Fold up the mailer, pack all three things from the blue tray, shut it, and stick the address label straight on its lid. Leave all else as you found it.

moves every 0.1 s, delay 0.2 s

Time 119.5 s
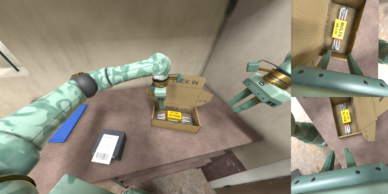C543 R589574312466594506517500599030e631541244 L520593338517599500483503401050e445553321 E515543

L459470501497500492496
L461471501497500492500
L466474500497500493496
L478482500497500496500
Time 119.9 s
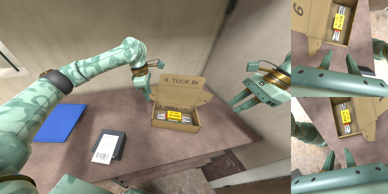C543 R589574312466594506517500599030e631541244 L502580338528596497483502401042e424549319 E515543

L490491500498500498496
L497497500
L499500500500500500496
hold
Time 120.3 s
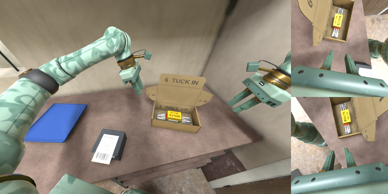C543 R589575312466594506517500598030e631541244 L494574338534594494483500401034e413547316 E515543

hold
R501501514 L504501513e511504504
R503503529500501500500 L509503528
R504505541499501500500 L512506540499500500500
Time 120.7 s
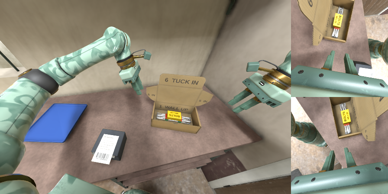C543 R589574313466594506517500599030e631541244 L494574339534594494483500401030e413547316 E515543

R504505547499501500500 L513507544499500500500
R504504548 L514512539
R503506546500502499500 L514517531
R499515536 L513523517
